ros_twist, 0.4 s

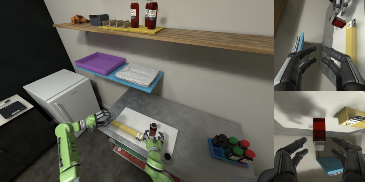R 458 -129 128, 85 -17 -50, 19 98 0, 67, tips 19 -42 146, 18 42 147, -18 42 146, -18 -42 146. L 535 172 242, 46 -86 -21, -33 5 -94, 15, tips 19 15 147, 18 -15 146, -18 -15 146, -18 15 146. Base. Camera 117 -2 826, 76 -2 -65, -3 -100 0

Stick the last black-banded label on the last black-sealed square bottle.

right_twist: {linear: {x: 0.006, y: -0.001, z: -0.004}, angular: {x: 0.00, y: 0.01, z: 0.00}}
right_gripper: {position: 0.068}
right_thumb: {thumb_x: 0.000, thumb_y: 0.000, thumb_z: 0.000}
right_index: {index_x: 0.000, index_y: 0.000, index_z: 0.000}
right_middle: {middle_x: 0.000, middle_y: 0.000, middle_z: 0.000}
right_ring: {ring_x: 0.000, ring_y: 0.000, ring_z: 0.000}
left_twist: {linear: {x: 0.007, y: -0.001, z: -0.004}, angular: {x: 0.00, y: 0.00, z: 0.00}}
left_gripper: {position: 0.015}
left_thumb: {thumb_x: 0.000, thumb_y: 0.000, thumb_z: 0.000}
left_index: {index_x: 0.000, index_y: 0.000, index_z: 0.000}
left_middle: {middle_x: 0.000, middle_y: 0.000, middle_z: 0.000}
left_ring: {ring_x: 0.000, ring_y: 0.000, ring_z: 0.000}
cmd_vel: {linear: {x: -0.060, y: 0.008}, angular: {z: -0.089}}
